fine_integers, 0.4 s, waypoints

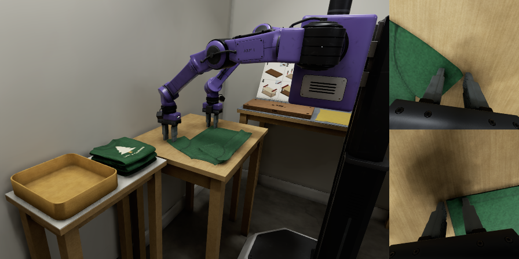R 537 -189 735, -4 0 -100, -100 0 4, 31. L 616 88 735, -4 0 -100, 100 0 -4, 36. Base. Camera 27 920 1149, 46 -82 -34, -87 -50 4
53673,-18888,73522,22026,-22010,-370,3089,61564,8752,73499,-22052,-22007,441,3579,0,0,0

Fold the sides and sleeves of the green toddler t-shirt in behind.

53669,-18913,73338,22026,-22020,-352,3088,61569,8738,73272,-22061,-22016,427,3285,1,0,-1
